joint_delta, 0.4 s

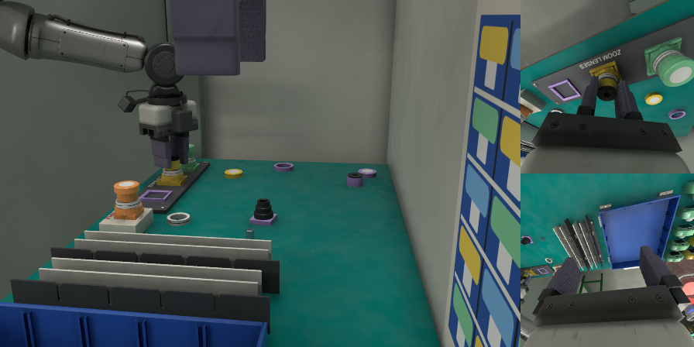R joints 28 46 -50 121 50 -98 57, 385 -229 280, 0 0 -100, 0 -100 0, 94. L joints -32 -8 18 110 3 -77 128, 156 301 53, 0 0 -100, 53 85 0, 29. Torso joints 605. Base. Camera 467 -595 302, -15 95 -29, 99 16 -1

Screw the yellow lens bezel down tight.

R500499500500500500501500 L487546459500518502435495 B500500500
